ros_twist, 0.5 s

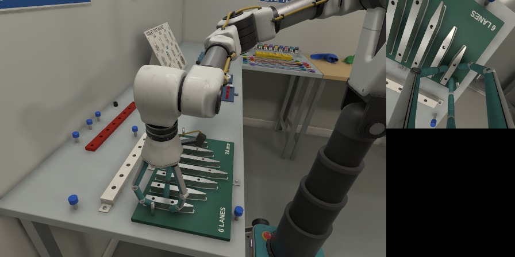R 481 242 32, 0 -4 -100, 0 100 -4, 32, tips 0 -14 199, 22 15 200, -23 15 200. Base. Camera 378 591 473, 11 -84 -54, -98 -17 7

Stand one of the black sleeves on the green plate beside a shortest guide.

twist: {linear: {x: 0.000, y: 0.000, z: -0.001}, angular: {x: 0.00, y: 0.00, z: 0.00}}
gripper: {position: 0.048}
thumb: {thumb_x: 0.000, thumb_y: -0.001, thumb_z: 0.001}
index: {index_x: 0.005, index_y: -0.002, index_z: 0.000}
middle: {middle_x: -0.003, middle_y: -0.004, middle_z: 0.000}
cmd_vel: {linear: {x: 0.000, y: 0.000}, angular: {z: 0.000}}
